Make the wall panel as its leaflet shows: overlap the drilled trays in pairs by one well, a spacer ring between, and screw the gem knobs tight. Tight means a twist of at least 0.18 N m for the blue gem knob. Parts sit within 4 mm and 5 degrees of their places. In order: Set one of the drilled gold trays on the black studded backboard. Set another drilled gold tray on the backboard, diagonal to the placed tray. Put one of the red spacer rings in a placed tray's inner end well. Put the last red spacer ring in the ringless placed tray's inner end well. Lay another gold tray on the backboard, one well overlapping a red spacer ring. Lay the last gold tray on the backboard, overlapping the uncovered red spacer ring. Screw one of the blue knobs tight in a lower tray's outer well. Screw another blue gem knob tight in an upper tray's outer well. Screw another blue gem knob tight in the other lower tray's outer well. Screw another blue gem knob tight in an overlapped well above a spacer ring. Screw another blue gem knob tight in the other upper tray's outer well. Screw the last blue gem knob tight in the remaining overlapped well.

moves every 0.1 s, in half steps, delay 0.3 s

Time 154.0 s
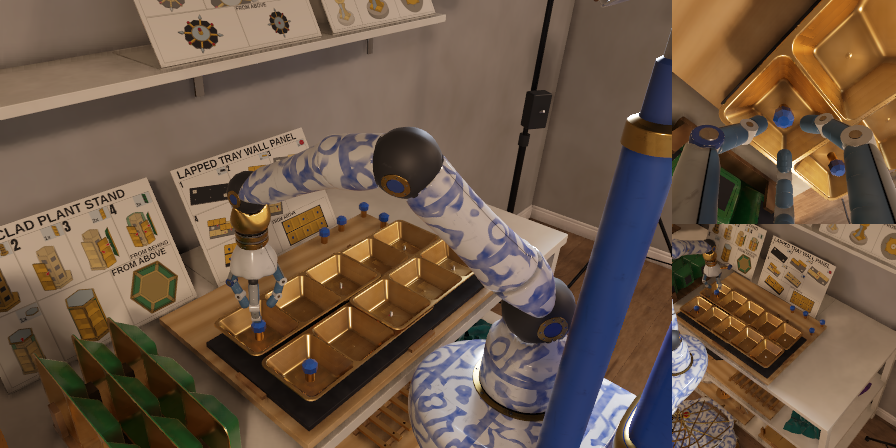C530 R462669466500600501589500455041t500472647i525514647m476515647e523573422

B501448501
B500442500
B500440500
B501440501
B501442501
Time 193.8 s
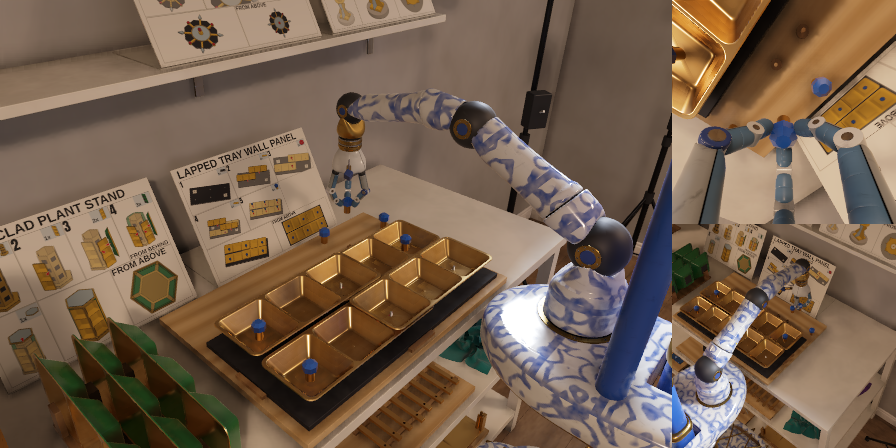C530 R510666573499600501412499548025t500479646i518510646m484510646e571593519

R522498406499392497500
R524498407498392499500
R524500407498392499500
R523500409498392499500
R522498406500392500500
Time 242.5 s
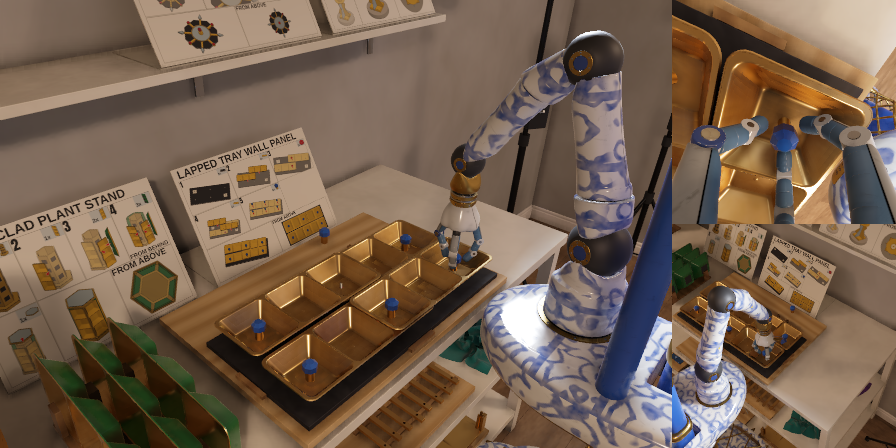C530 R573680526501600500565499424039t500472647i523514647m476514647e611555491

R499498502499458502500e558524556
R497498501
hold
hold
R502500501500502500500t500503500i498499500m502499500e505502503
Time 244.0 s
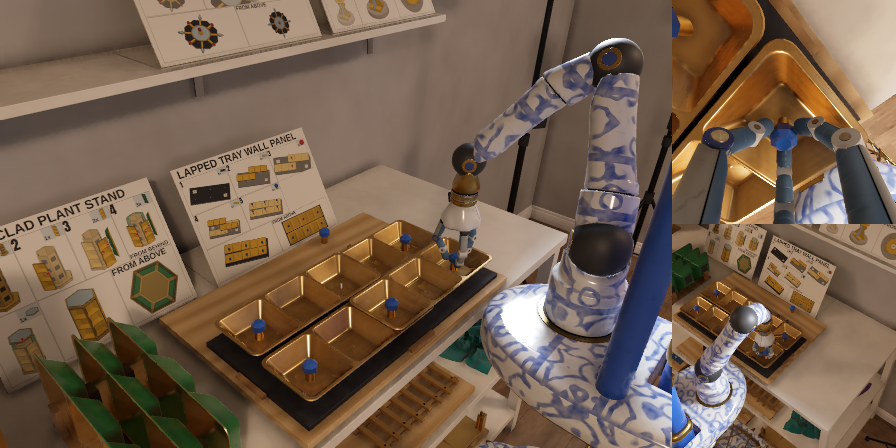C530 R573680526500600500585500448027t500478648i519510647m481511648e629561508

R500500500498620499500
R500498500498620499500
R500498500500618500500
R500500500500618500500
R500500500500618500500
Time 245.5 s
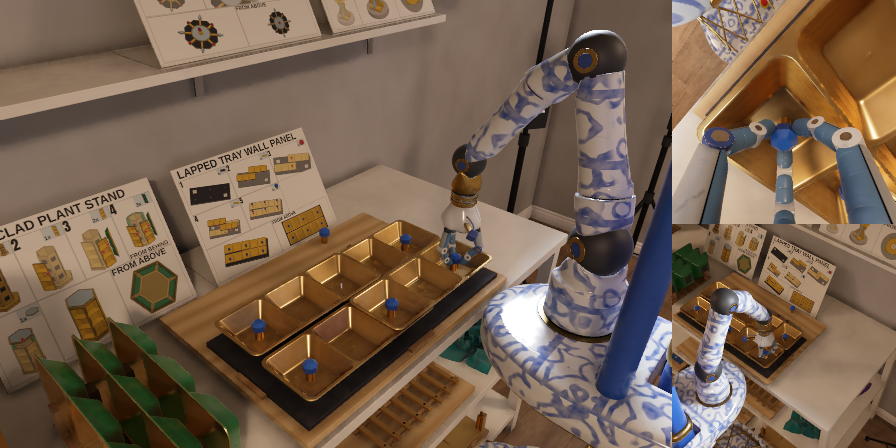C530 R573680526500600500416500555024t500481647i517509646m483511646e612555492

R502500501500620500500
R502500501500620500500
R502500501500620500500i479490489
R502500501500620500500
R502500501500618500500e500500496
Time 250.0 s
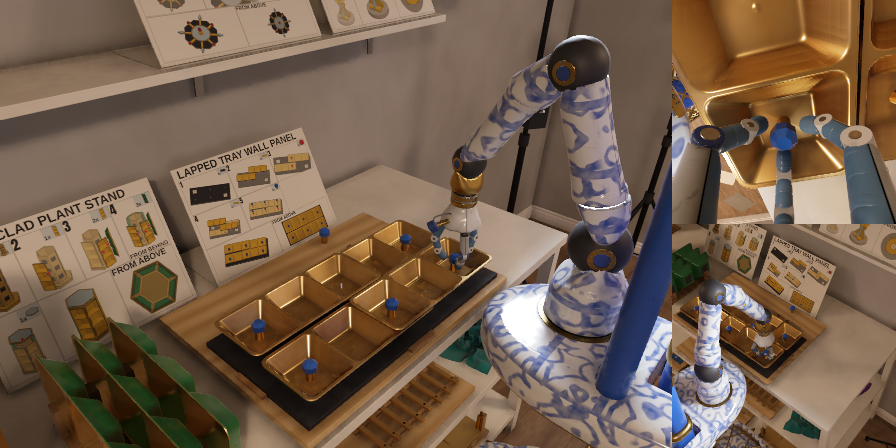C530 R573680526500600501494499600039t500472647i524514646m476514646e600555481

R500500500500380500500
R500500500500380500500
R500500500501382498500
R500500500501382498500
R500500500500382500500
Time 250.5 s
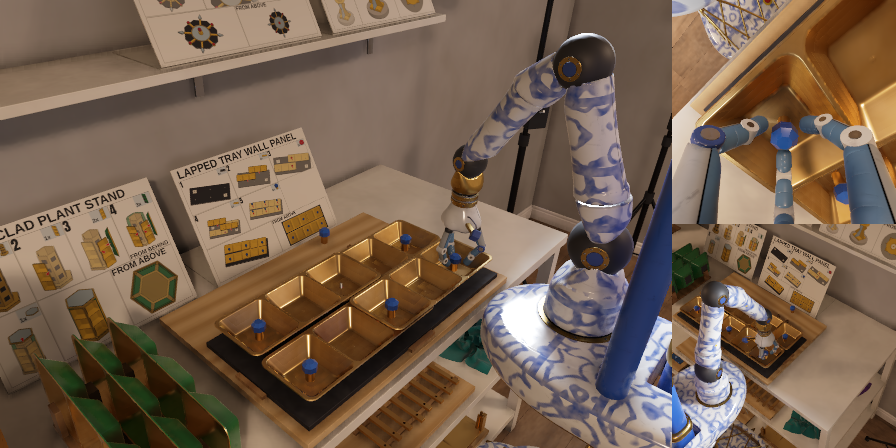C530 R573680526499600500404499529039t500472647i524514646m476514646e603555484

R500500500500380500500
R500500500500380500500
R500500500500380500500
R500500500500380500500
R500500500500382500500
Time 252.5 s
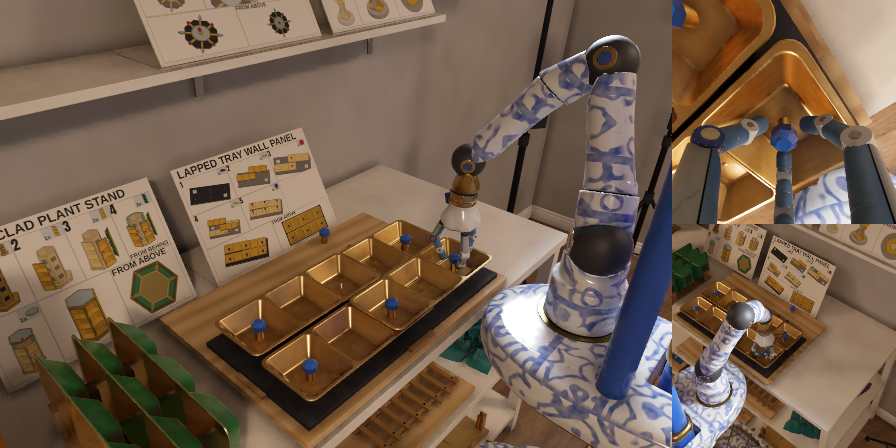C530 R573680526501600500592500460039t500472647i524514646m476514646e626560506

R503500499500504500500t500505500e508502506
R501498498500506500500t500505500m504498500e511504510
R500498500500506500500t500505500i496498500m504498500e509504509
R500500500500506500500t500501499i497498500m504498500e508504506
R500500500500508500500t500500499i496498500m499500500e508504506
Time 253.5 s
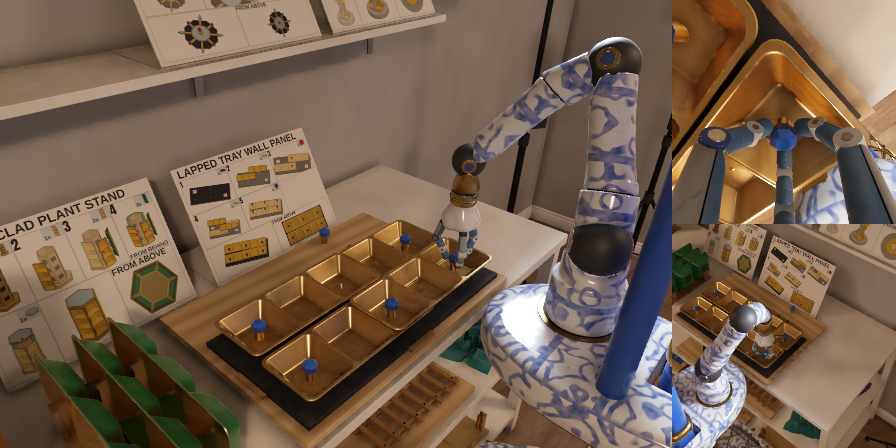C530 R573680527501600500586500448028t500478646i518510647m481512647e628561508

R500500500499616502500t500516492i482491490m518487489
R500500500500616500500i481491490m519486489
R500500500498614499500
R500500500498614499500
R500500500500614500500
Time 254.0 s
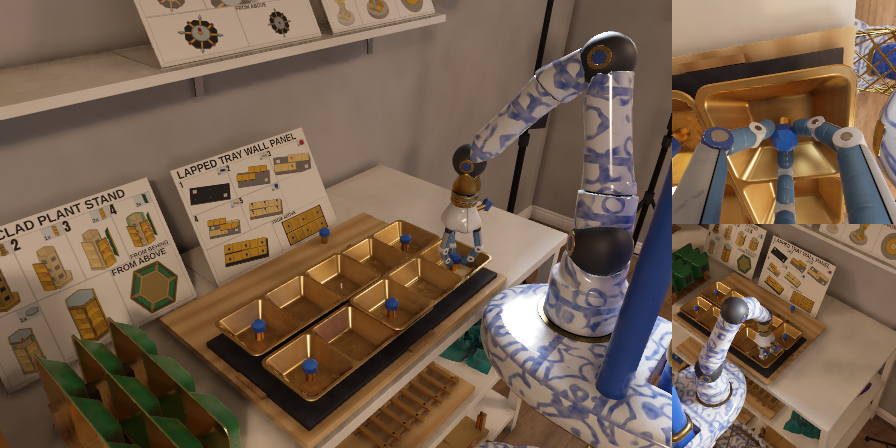C530 R573680526500600500501500400024t500481646i517509646m483512646e621557501

R500500500500614500500m518485489
R500500500500616500500
R499500502500616500500
R499500502500614500500
R499500502499614502500i480492490m518484488
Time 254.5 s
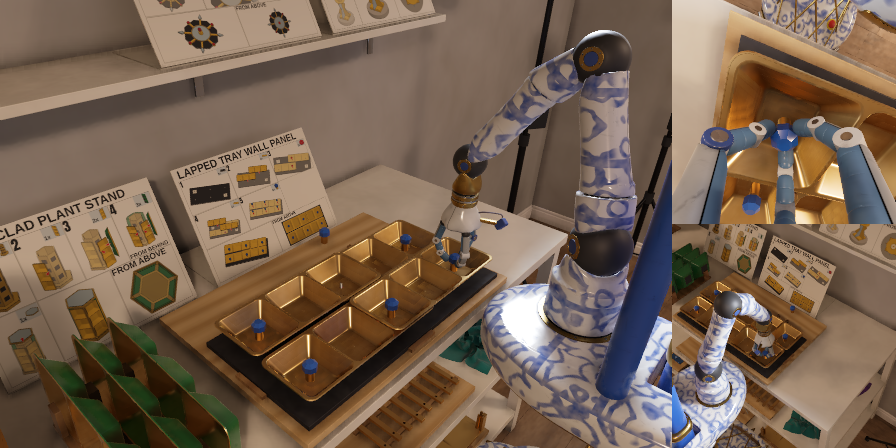C530 R573680526500600500413500450024t500481646i517509646m483512646e616556495

R499500502499616502500
R499500502498616499500
R501500503498614499500
R501500503500614500500
R502500501500616500500
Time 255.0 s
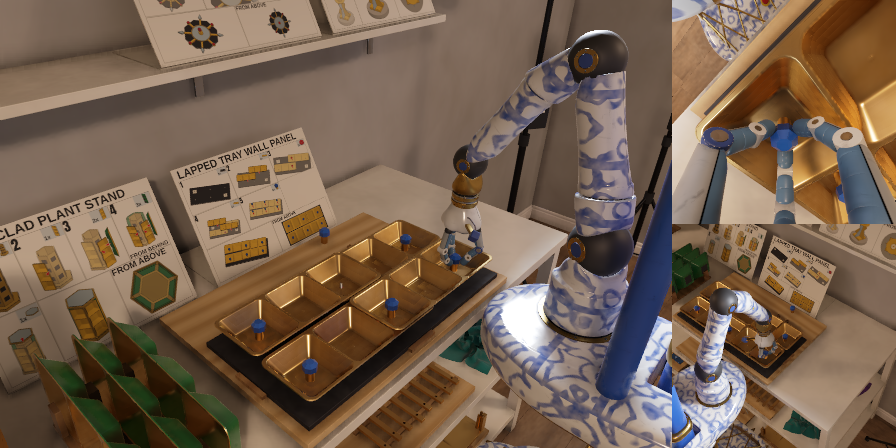C530 R573680526499600500414499552024t500481646i517510646m483511646e612555492

R502500501500616500500
R502500501500616500500
R502500501500614500500
R502500501500614500500
R502500501500614500500
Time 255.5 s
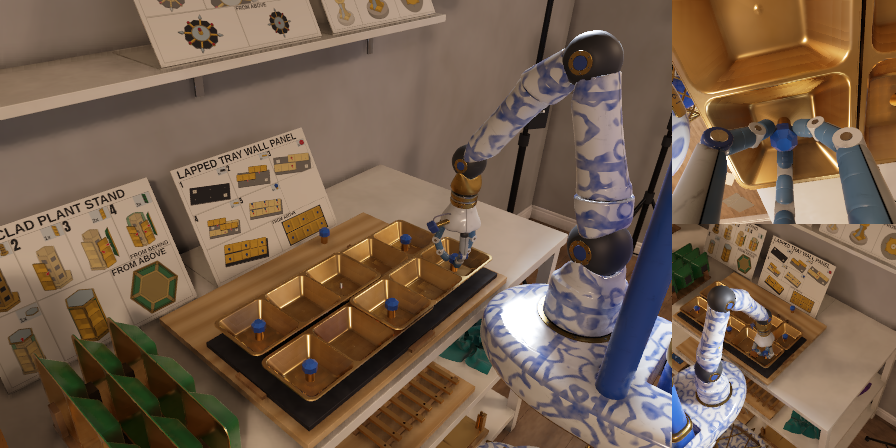C530 R573681526500600500504500600024t500480646i517509646m483511646e609555490

R503500499500612500500t500516493i480493490m517484488
R503500499500600500500e499500497
R503500499500582500500
R503500499500570500500
R501500498500564500500
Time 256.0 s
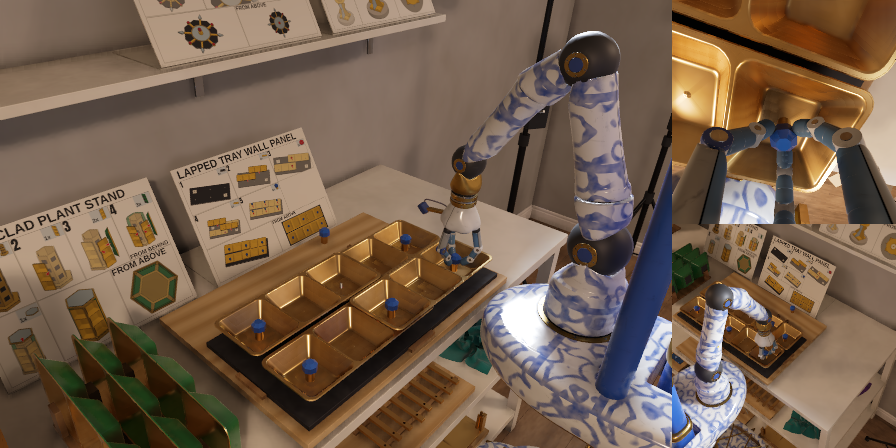C530 R573681526500600500588500547024t500480646i517509646m483511646e607555488

R501500498498564499500
R501500498498564499500
R500500500500564500500i479495490m516483489
R500500500500564500500
R500500500500550500500
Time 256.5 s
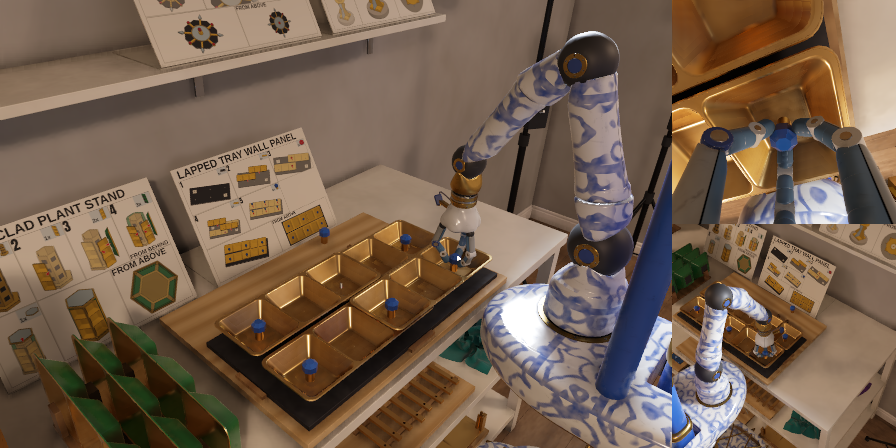C530 R573681526500600500599500486024t500480646i518508646m483511646e606555487

R500500500500534500500i477497489m514481489
R500500500500492500500
Ri476499489m513479489
hold
hold
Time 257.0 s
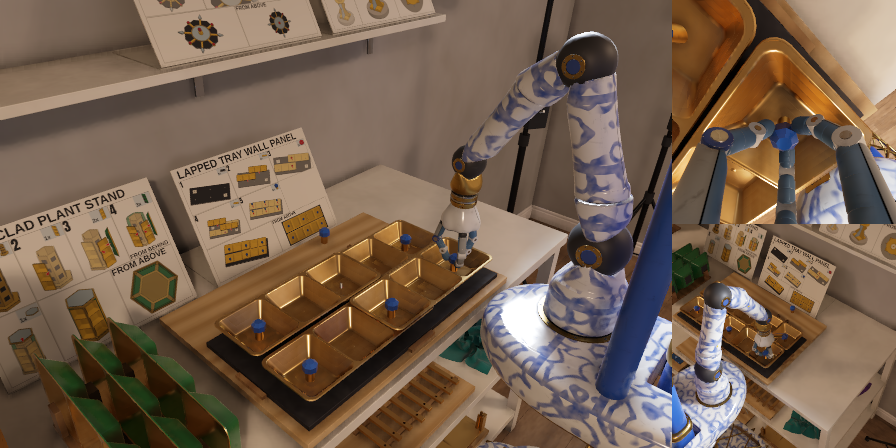C530 R573681526500600500585500447024t500480646i519507646m485513646e605555486

hold
Rt500511496i486496494m511489494
Rt500503499i496500499m502497499
Rt500499500i500501500m499500500
Rt500499500i501501500m499500500
Rt500498500i501501500m498500500
Rt500498500i501502500m498500500
Rt500493500i505504500m494502500
Rt500494500i505505500
Ri503503500m495501500
Ri501502500
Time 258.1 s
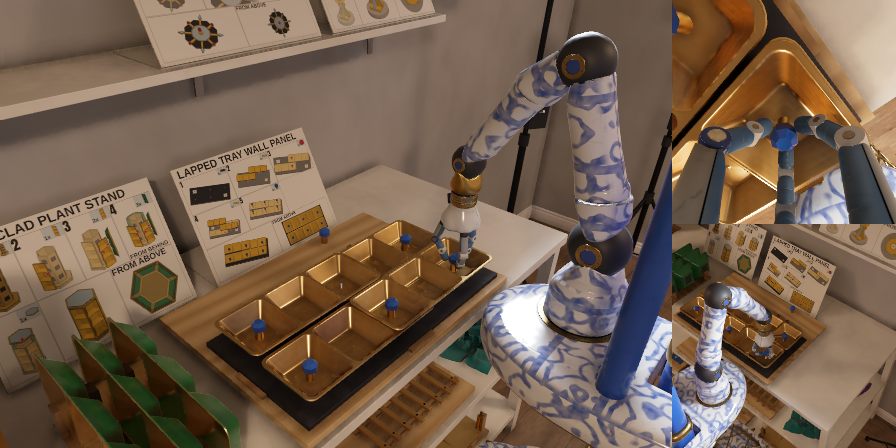C530 R573681526500600500589500454030t500477647i521509646m481513646e606555486

R500492500
R500474500
R496458503500496500500
R482450509500486500500
R462452520500468500500
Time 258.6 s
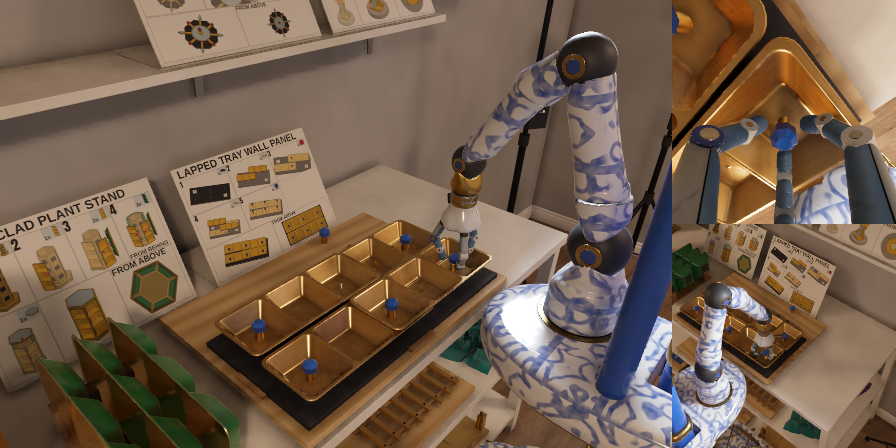C530 R573680526500600500589500454041t500471647i525514646m476515647e606555486

R442470530500436500500
R424486539501408498500
R412496545501396498500
R405500546500394500500
R404502548500394500500
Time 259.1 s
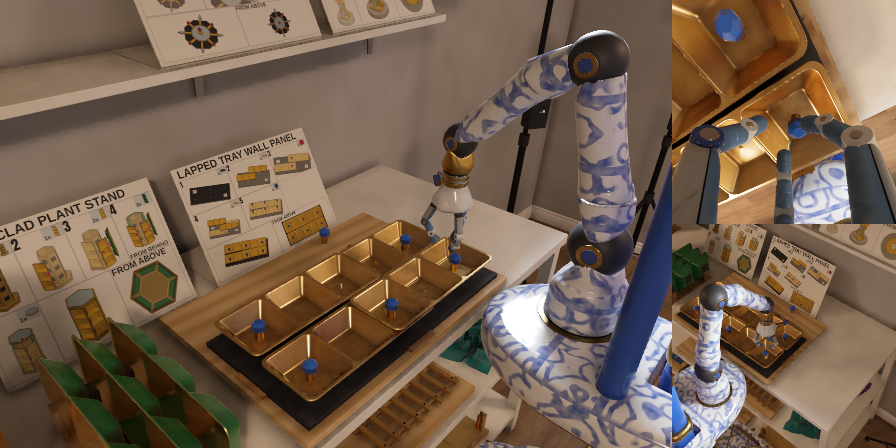C530 R565669530500600500598500479041t500471647i525514646m475514647e607554484

R404502548500394500500
R404500548501394503500
R404500548501394503500e462550562
R406500549501394503500
R404500548501394503500
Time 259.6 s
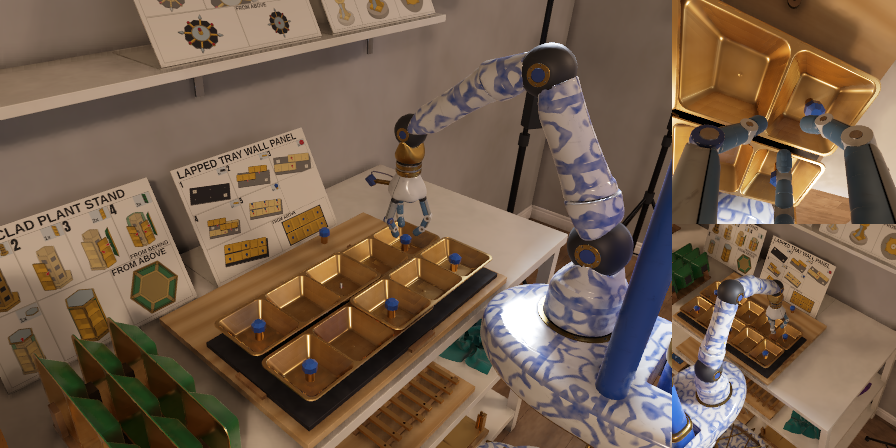C530 R541669543502600500572498569041t500471647i525514646m475514647e593563499

R404500548503394504500
R404502548503394504500
R410504546501394503500
R416508542501402503500
R430518536504426502500
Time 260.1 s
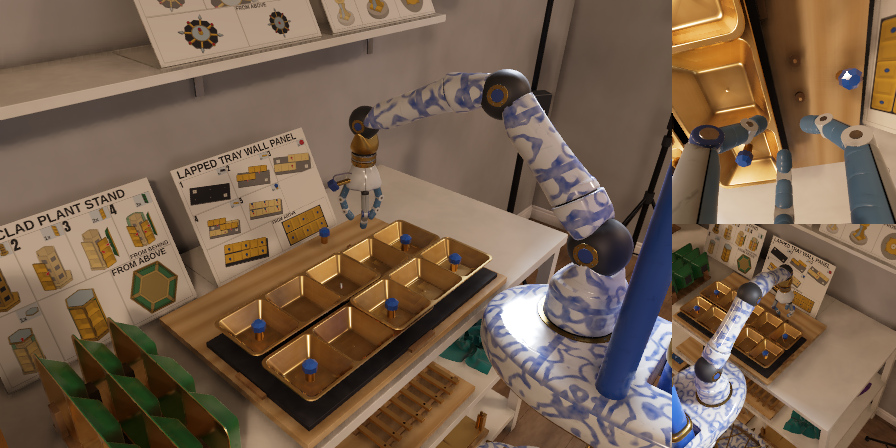C530 R516668556501600501482499598041t500471647i525514646m475514647e581579514

R450530527504452502500
R473538514502478501500
R490534506502494501500
R497518501
R498504499
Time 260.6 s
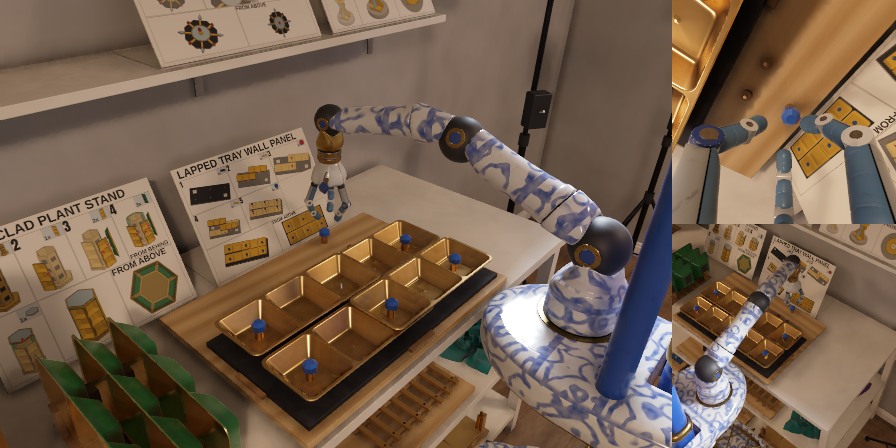C530 R496672566499600501419499559041t500471647i525514646m475514647e565606521

hold
hold
R497520501498500499500
R497538501
R495544502
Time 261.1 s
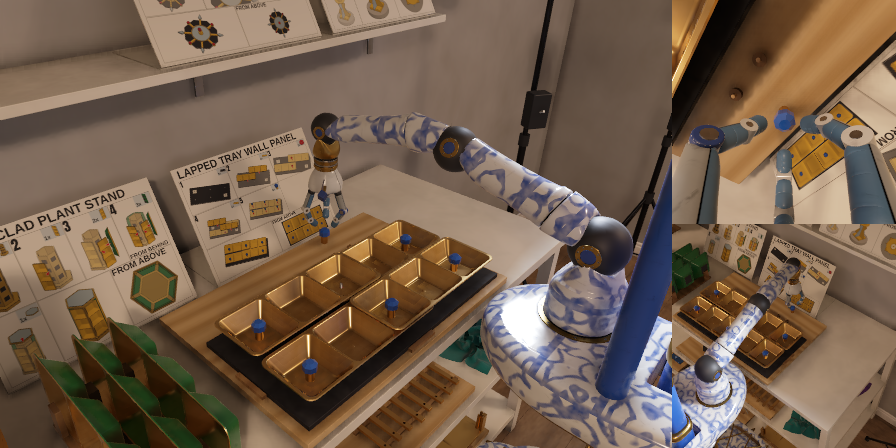C530 R495677567499600501418499557041t500471647i525514646m475514647e564609522

R499536502
R500522500
R500508500
hold
hold
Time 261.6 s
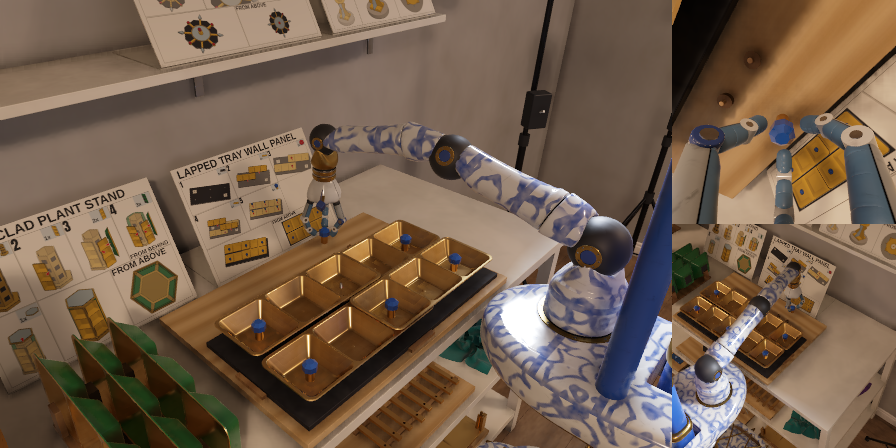C530 R494685567500600500418500557041t500471647i525514646m475514647e562614522

Rt500504500i498499500m502499500
Rt500506500i496498500m504497500
hold
Rt500506500i496498500m504497500
Rt500506500i496498500m504498500
Rt500506500m504498500
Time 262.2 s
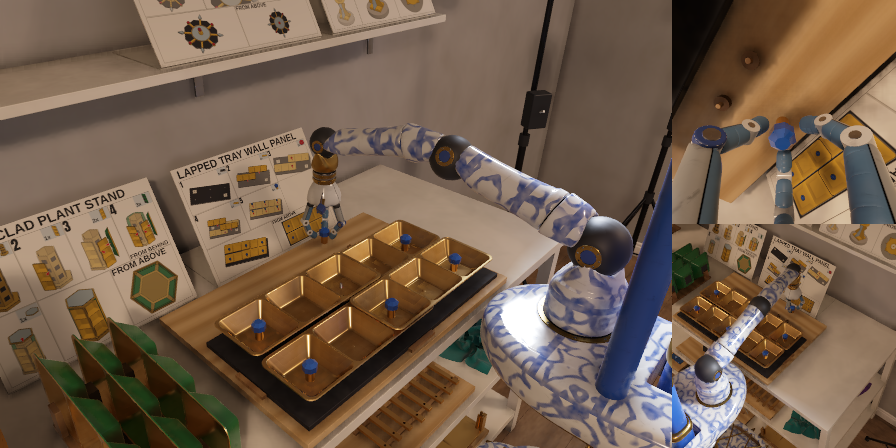C530 R494686567500600501418499557037t500475647i523513646m477514647e562614522

Rt500500499i496498501m500500499
Rt500503499i499499500m502498499
Rt500508497i493496497m509494496
Rt500513495i487492493m515491493
R503496499i488493494
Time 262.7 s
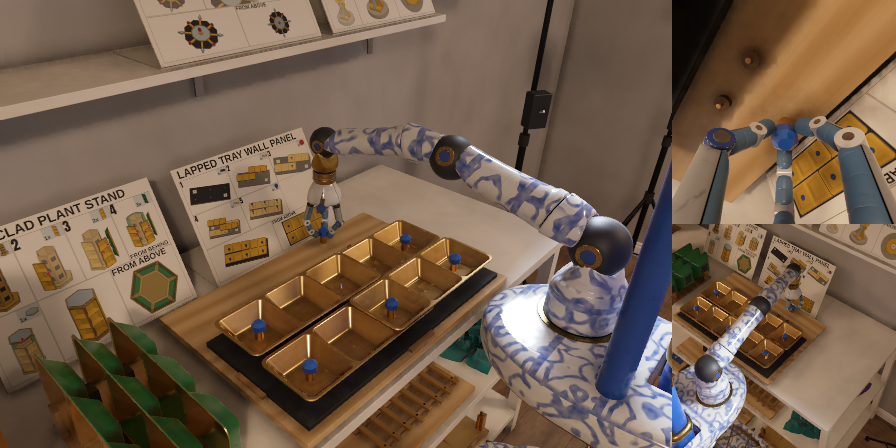C530 R494686567499600501418499557027t500480647i519511647m480512647e562614522

R504480497
R504460495
R507440494t500510495m513491494
R509428491500498500500
R511430481498486499500
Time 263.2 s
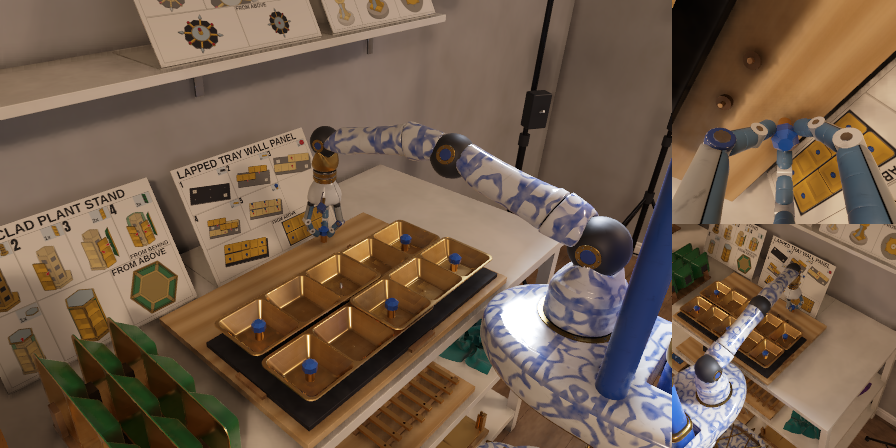C530 R494684567499600501418499557025t500482647i518510646m481512646e563613522

R512444470498470499500
R510462465500442500500
R509478458500416500500t500511495i487493493e529458500
R509490453500402500500t500512495i485492492m515490492
R509494449500398500500t500514494i484491491m517489491
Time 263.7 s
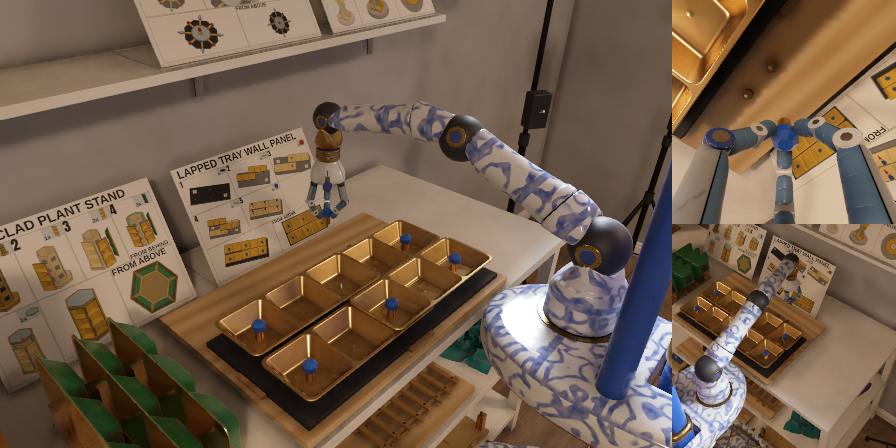C530 R497668562499600500412499548025t500482646i518510646m481512646e566601520

R509496444500398500500m518489490
R509498444500398500500i484491491
R509500444500398500500
R509500444500400500500
R510500445501400498500e517490506
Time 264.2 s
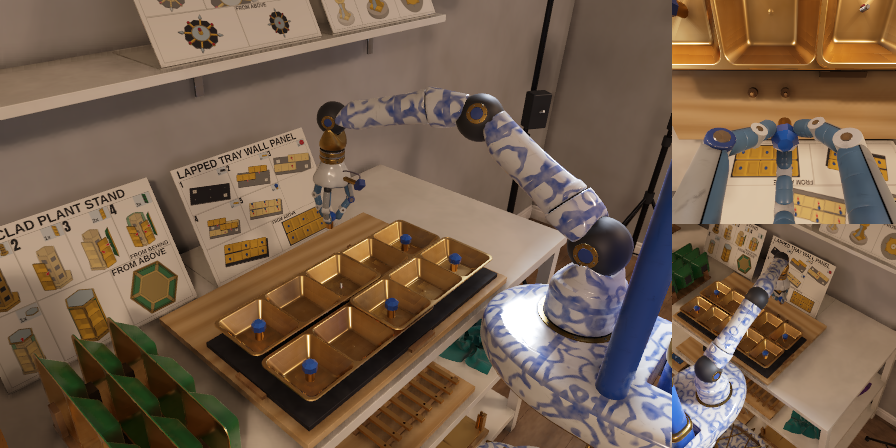C530 R499665550499600500407499464024t500482646i517510646m481511646e574590520

R510498445501400498500
R509498444498398499500
R509498444498398499500
R510500447500398500500
R509500444500398500500
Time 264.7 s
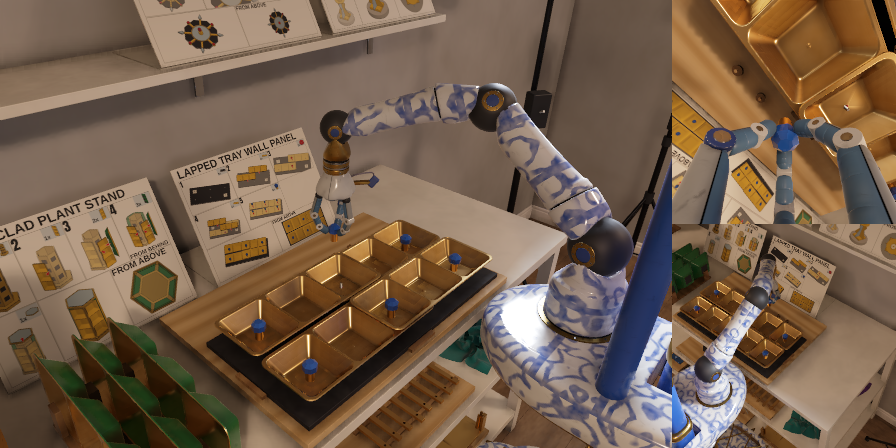C530 R501665536500600500465500406024t500482647i517510646m481511646e579586520

R509500444500400500500e508504511
R510500447500400500500
R510502451498400499500
R507506457498404499500
R506518463500426500500
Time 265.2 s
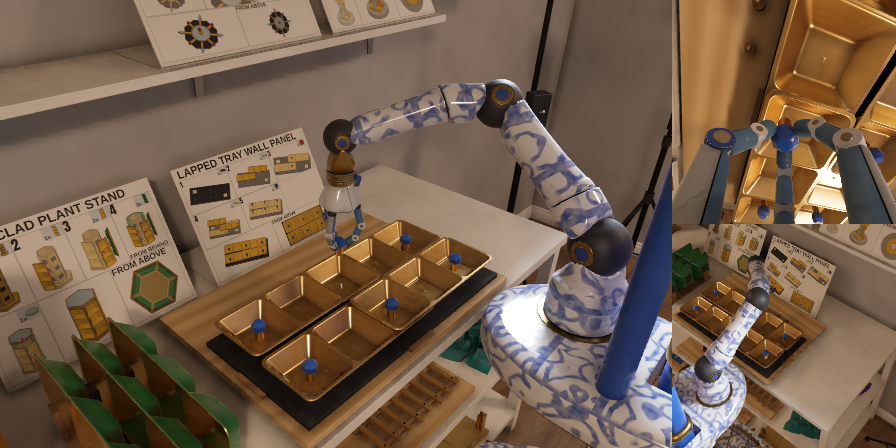C530 R503665520500600500563500422024t500482647i517510646m481511646e582584521

R506528468500454500500
R503534479500476500500
R502532492t500512495i486492493m515490493
R500520500t500510496i489494494m512491494
R500506500
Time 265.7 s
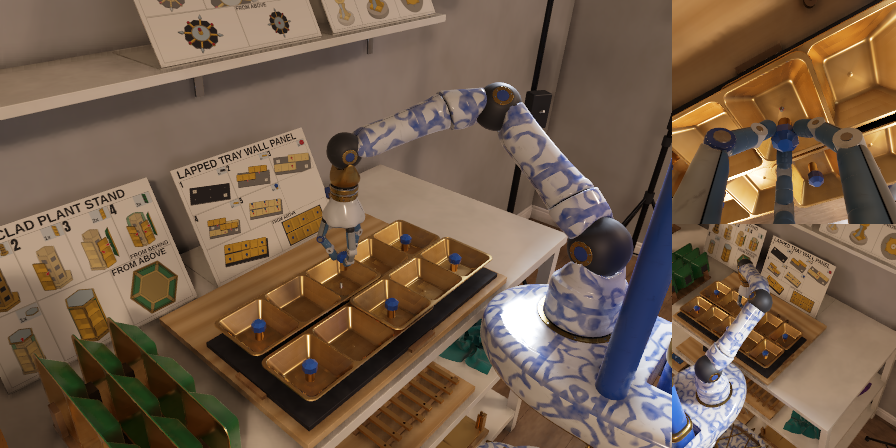C530 R505669509501600501599500485024t500482647i517510646m481511646e582587523

hold
Rm513492494
hold
R499504502
R497508505
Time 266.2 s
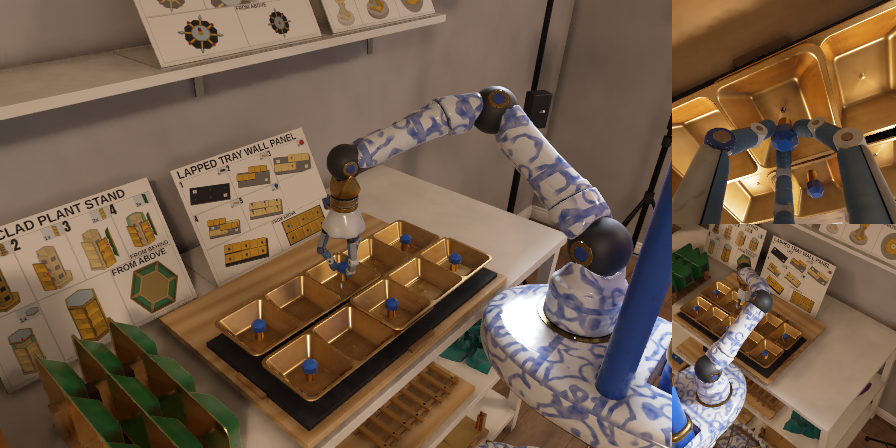C530 R505673508501600500599500488024t500482647i517510646m481511646e581589524

R496510505
R496508505
R496508505
R497510505
R498510504
R499510502
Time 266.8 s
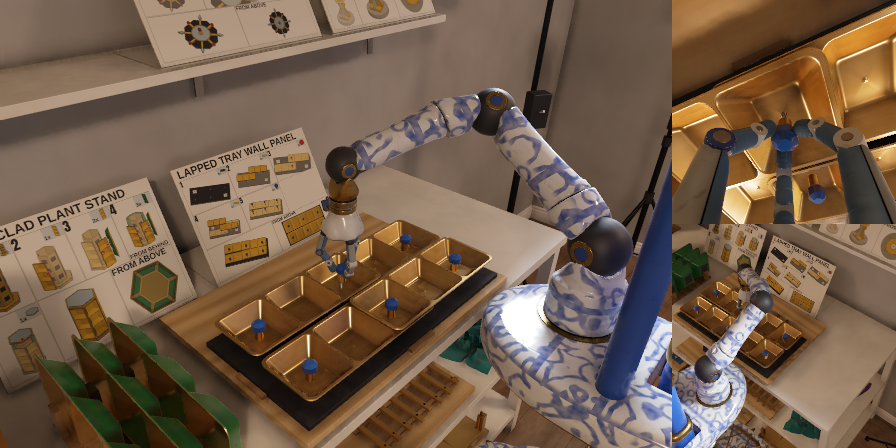C530 R504675509501600500599499488024t500482647i517510646m481511646e580590524

R500510500
R500510500
R500510500
R500508500
R500506500
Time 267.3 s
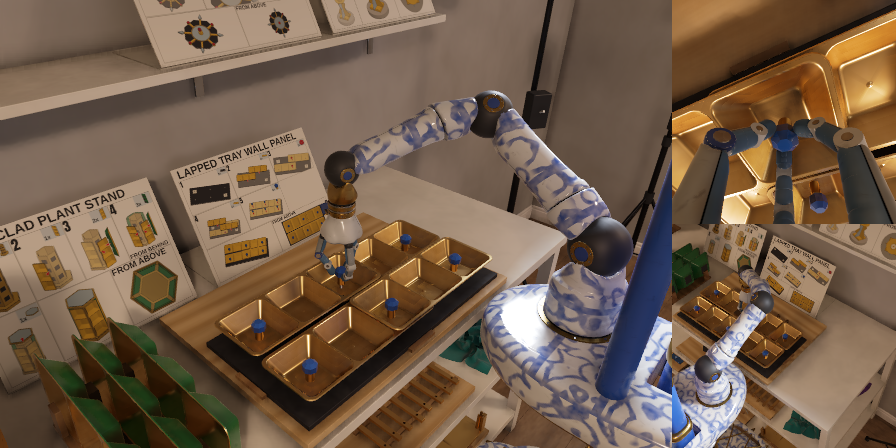C530 R504678510501600500599499488024t500482647i517510646m481511646e579591525

Rt500511495i488493494m514491493
hold
Rt499512494i486492493m516490492
Rt499514494i484491492m517489491
R500502500500510500500t499514493i484491491m518489490e500504504
R502500501500538500500
R502502501500566500500
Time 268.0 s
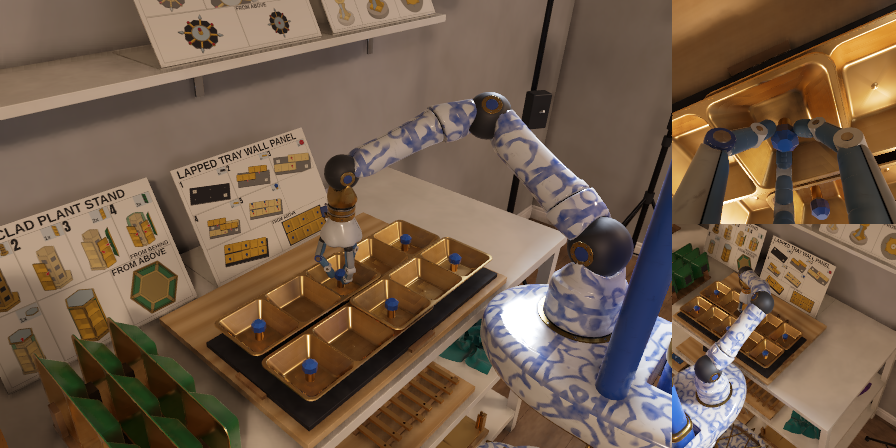C530 R504680510500600500599500488024t500482647i517510646m481511646e579592525

R502502501498592499500
R504500502498608499500
R504500502500616500500
R504502500501616498500e497478474
R504502500498616499500
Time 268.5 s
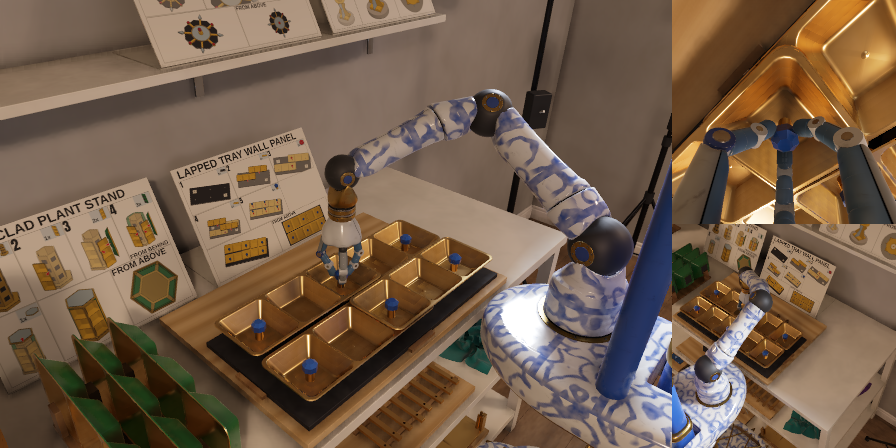C530 R504680510500600500585500447024t500482646i518510645m482511646e579590523

R503500499498616499500
R504500497499614497500
R504502497501614498500
R502502496500614500500
R502500496498616499500
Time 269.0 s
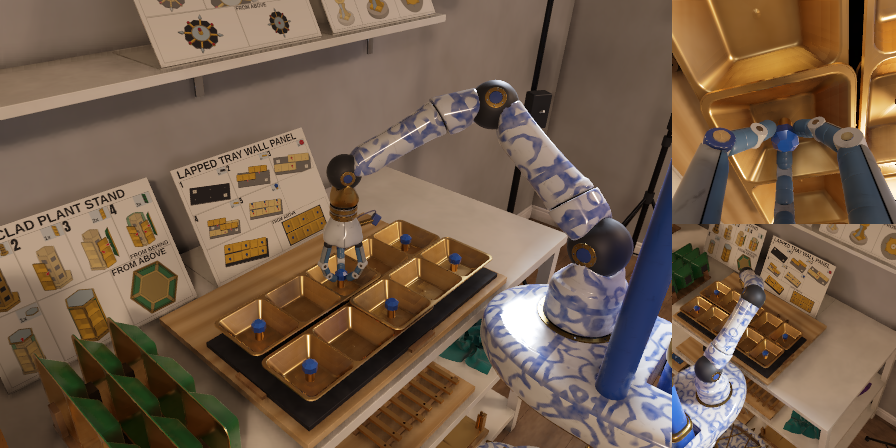C530 R504680510500600499494499400024t500482646i517510645m481511646e578583516

R502500496498616499500
R499502497498614499500t499514494i483492492m517488491e490488473
R499502497500614500500
R499502497500614500500
R499502497500616500500
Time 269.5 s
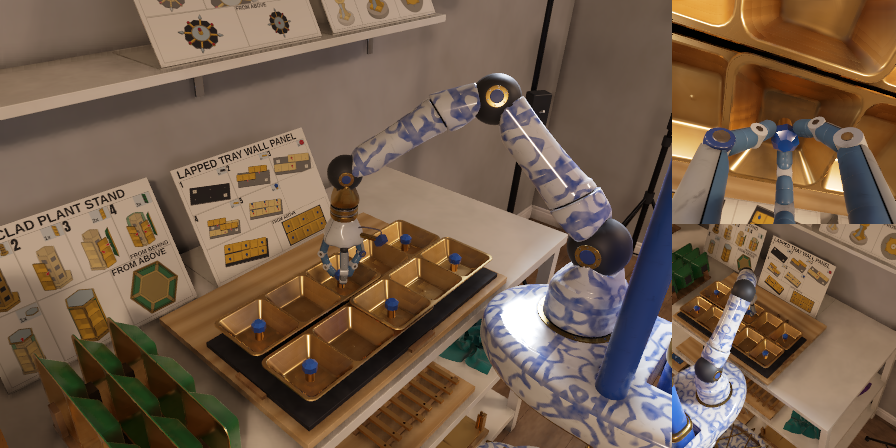C530 R505680509500600499415499447024t500482646i517510645m481511646e576577507

R498502499498616499500
R496502498498616499500
R498502499500614500500e490498475
R497502501500614500500
R497502501500616500500
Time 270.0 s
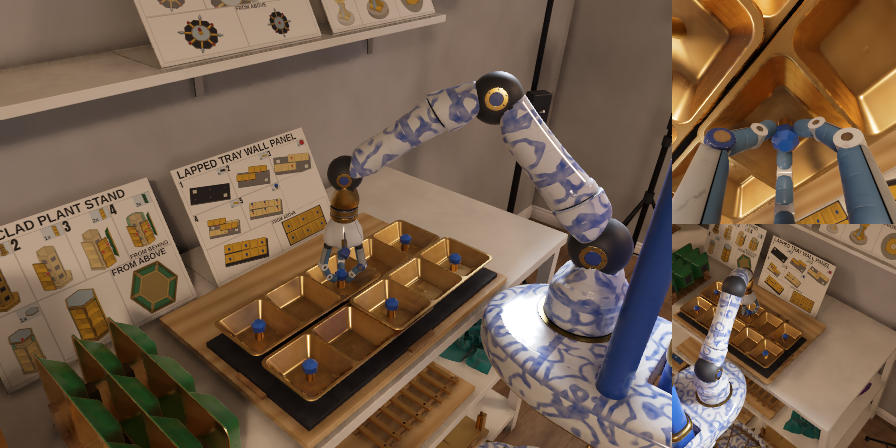C530 R504680509499600500419499558024t500482646i517510646m481511646e573574498

R497502501500616500500
R499502502500614500500
R498502504500614500500
R498502504500616500500
R500502504500616500500
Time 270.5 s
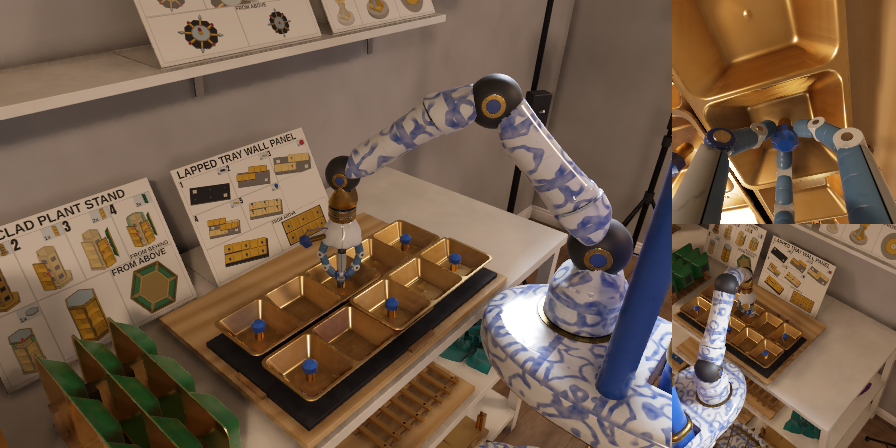C530 R504680509500600500501500600024t500482646i517510646m481511646e570574491

R500502504500614500500
R501502503500614500500
R501502503500616500500
R503504504501614498500e481510460
R505506504499608497500e465524424
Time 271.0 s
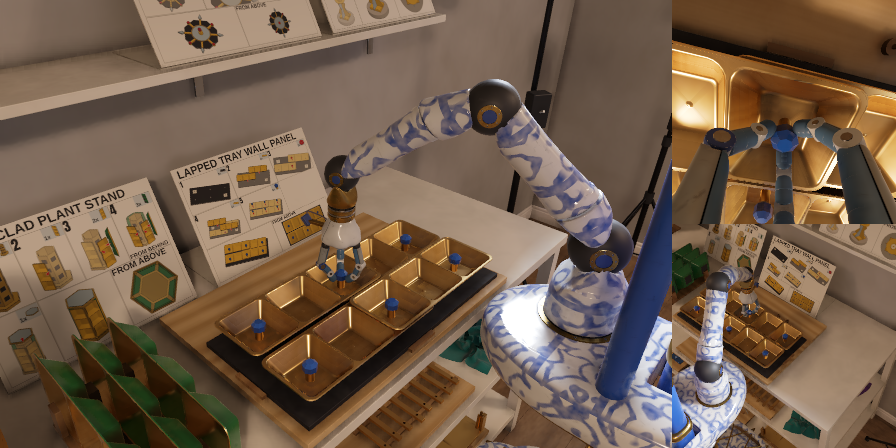C530 R504680509500600500592500539024t500482647i517510646m481511646e567574483

R507508503499592497500e450548386
R504504502503564499500e450562381
R499502502503530499500e470546428
hold
R501502503500500500500
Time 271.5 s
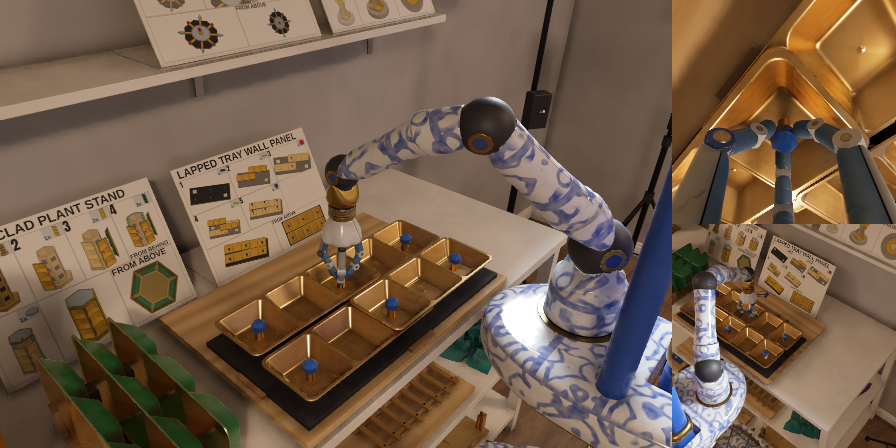C530 R504680510501600499583499444024t500482647i516510645m480510646e560579466

hold
hold
hold
R502502501501498498500t499508496i491494495m512493495
R501504498501494498500t500501499i498499499m502499499
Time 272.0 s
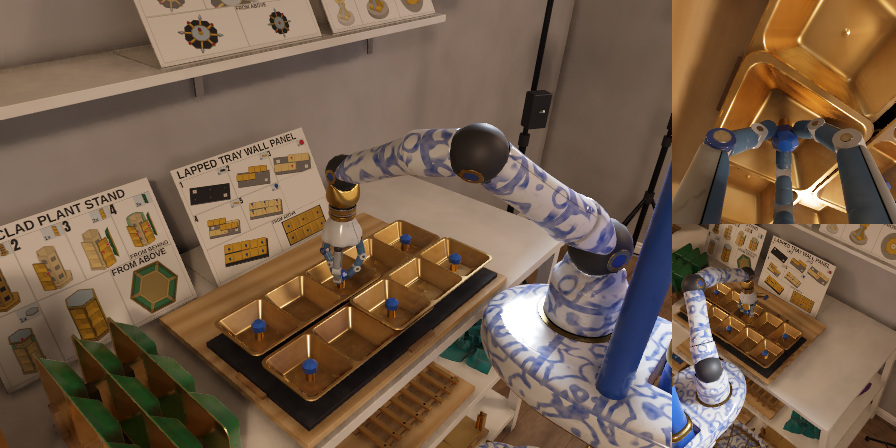C530 R504680510500600499574500433024t500482646i516511646m480511646e557584457

R501504498500494500500t500499500i501500500m499500500
R501502498500490500500t500499500i501501500m499501500
R502502496500466500500t500499500i501501500m499501500
R501502498500438500500t500498500i502501500m498502500
R503502499500412500500t500493500i506503500m496503500
R500500500500392500500t500492499i506502500m497502500
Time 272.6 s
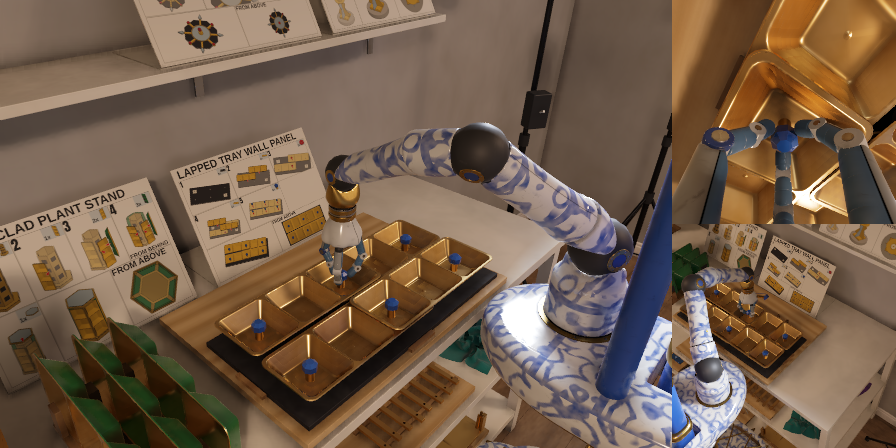C530 R504680510500600500577500436028t500480647i517512646m478511647e557584457

R501498498502382501500t500494500i504501501m500501500
R500498500502382501500t500499500
R500500500500384500500
R499500502500382500500
R502500501500380500500
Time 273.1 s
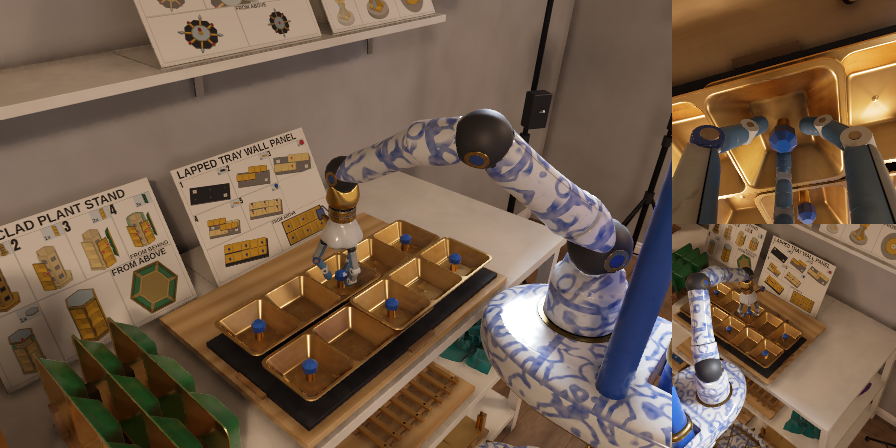C530 R504680509500600500599500514040t500472646i523514646m475514647e560580463

R503498499500382500500
R500498500500382500500
R499498502499384502500e510492527
R500500500500382500500
R501500498500382500500
